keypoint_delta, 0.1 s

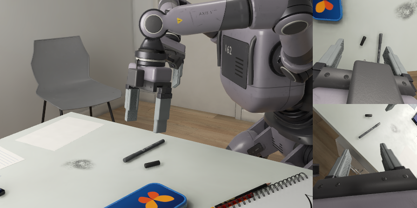R 17 249 995, -13 68 -73, -86 -44 -26, 67. L -31 285 749, -12 98 -13, -63 3 78, 94. Camera 399, -1 31 95, 100 2 0

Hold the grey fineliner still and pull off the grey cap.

R501500500494497498502501502 L501500501517498476481500521
